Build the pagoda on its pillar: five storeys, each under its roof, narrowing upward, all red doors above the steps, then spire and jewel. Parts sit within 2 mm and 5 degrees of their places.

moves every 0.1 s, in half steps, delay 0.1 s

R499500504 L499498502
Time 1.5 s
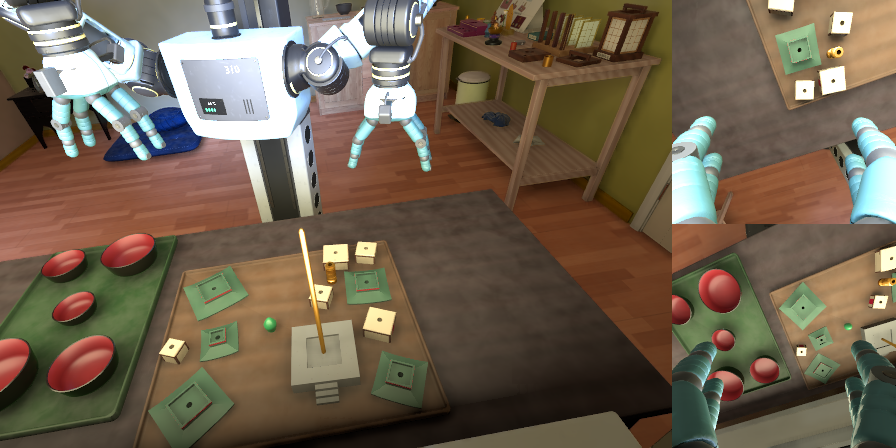C538 R409551377500600500597500477112t519434631i519566631m481566631r481434631e363507437 L518575396500600500403500523112t519566631i519434631m481434631r481566631e545511467

R501500503
R507502503500494496500
R520508503499484487500e494502498
R537516504497474475500e489504500
R555520506494462466500e485504501
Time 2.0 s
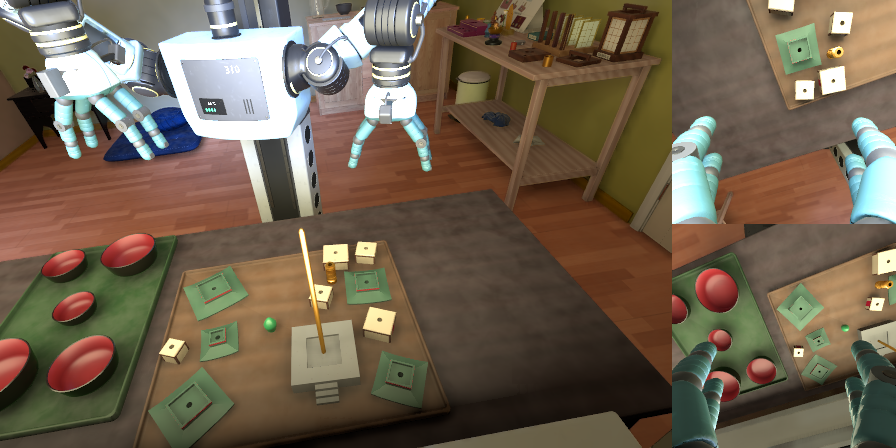C538 R412552377504600500598496483112t519434631i519566631m481566631r481434631e362508436 L519575396500600500403500523112t519566631i519434631m481434631r481566631e545511467

R572520508489454455500e478508500
R587518512485446445500e475510499
R601512515478444436500e470512499
R609500518470444426500e466512500
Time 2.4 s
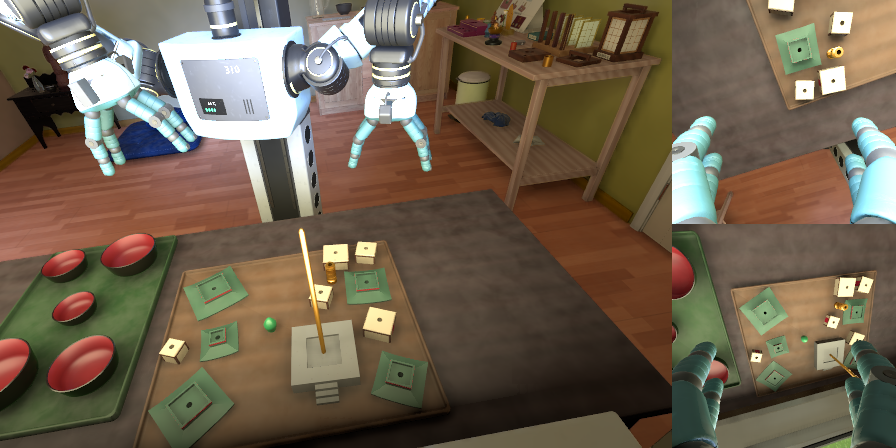C538 R426555378531595499595469511112t519434631i519566631m481566631r481434631e358509437 L518575396500600500403500523112t519566631i519434631m481434631r481566631e545512467

R611486517462448421500e461514502
R606472515452458417500e456518502
R592460505444472416500e452522503
R569454492436490422500e448524506
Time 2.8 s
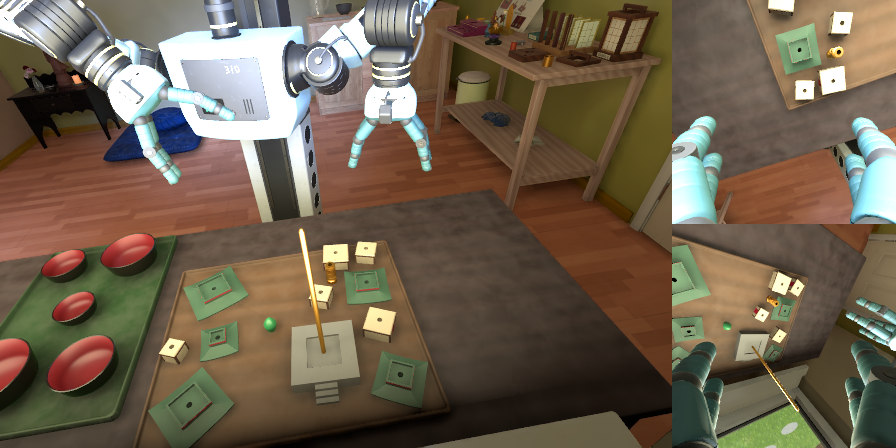C538 R446553380570571495564439547112t519434631i519566631m481566631r481434631e351511437 L518575396500600500403500523112t519566631i519434631m481434631r481566631e545511467

R539454476432512431500e448526508
R506462462435534445500e449526510
R480466447454558457500
R465466441488578463500e470518506
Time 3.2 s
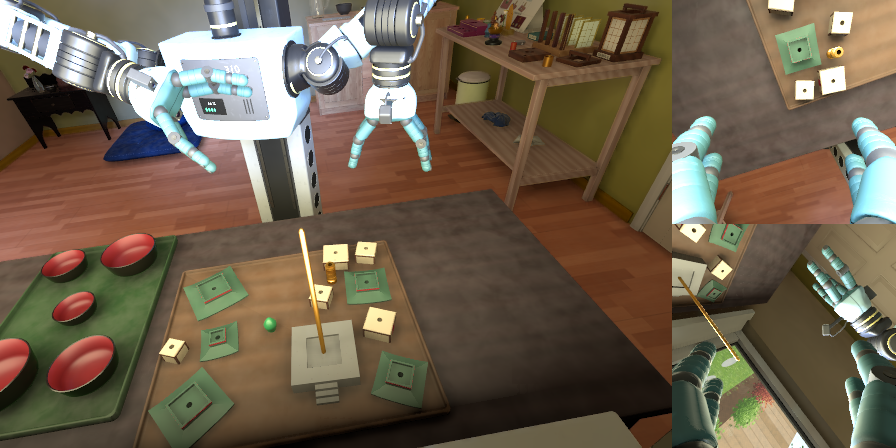C538 R453544375589532468545441567112t519434631i519566631m481566631r481434631e343515439 L518575396500600500403500523112t519566631i519434631m481434631r481566631e545511467

R463468447530584462500e487510501
R464482460559582463500e503502497
R463496473574576470500e513498494
R460494476568572485500e523490492
